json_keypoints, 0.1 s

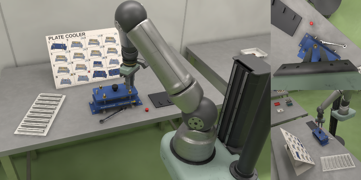R 131 -466 135, 0 0 -100, 76 66 0, 26. Camera 461 558 856, -27 -77 -57, -95 32 2
{"arm": {"points": [131.7, -466.0, 255.0, 114.1, -480.7, 135.0, 148.4, -450.8, 134.9]}}

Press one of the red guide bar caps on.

{"arm": {"points": [144.0, -459.6, 270.3, 134.9, -480.8, 150.4, 154.5, -439.7, 150.3]}}
